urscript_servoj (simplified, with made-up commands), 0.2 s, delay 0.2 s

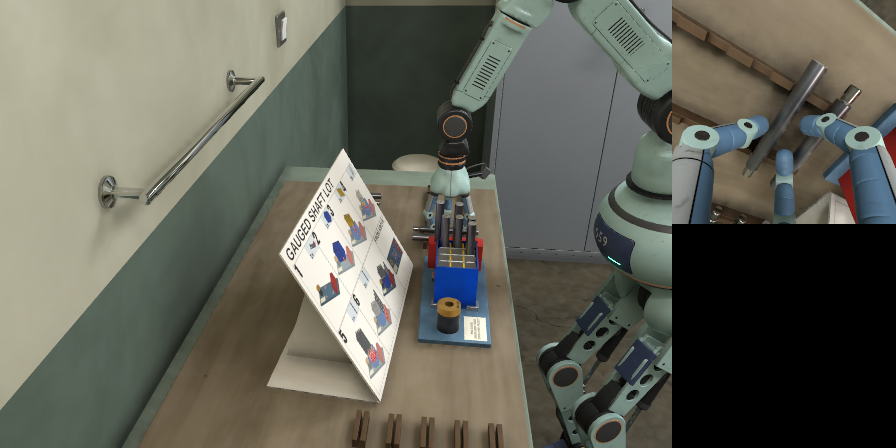R joints 14 31 116 4 26 -88, 409 -109 52, 0 0 -100, 32 95 0, 34, tips 0 -25 146, 21 13 146, -21 13 147. Torso joints 280. Base. Camera 873 1107 750, -15 -87 -47, -98 18 -3
servoj([0.2447, 0.5359, 2.0207, 0.0651, 0.4569, -1.5412])
rq_move(194)
set_thumb([0.000, -0.025, 0.146])
set_index([0.021, 0.013, 0.146])
set_middle([-0.021, 0.013, 0.147])
set_torso([0.280])
set_base([0.000, 0.000, 0.0000])

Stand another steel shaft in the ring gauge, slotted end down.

servoj([0.2441, 0.5614, 2.0191, 0.0694, 0.4310, -1.5447])
set_base([0.000, 0.000, -0.0002])
